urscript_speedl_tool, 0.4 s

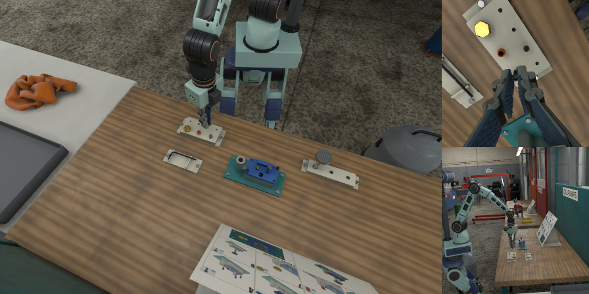R -46 588 460, -1 100 0, 67 1 74, 8. Base. Camera 681, 1 85 52, 100 -1 0

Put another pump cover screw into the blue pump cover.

speedl(in_tool([-0.254, 0.002, -0.039, -0.03, 0.00, -0.45]), a=5)
rq_move(255)
set_base([0.000, 0.000, 0.000])
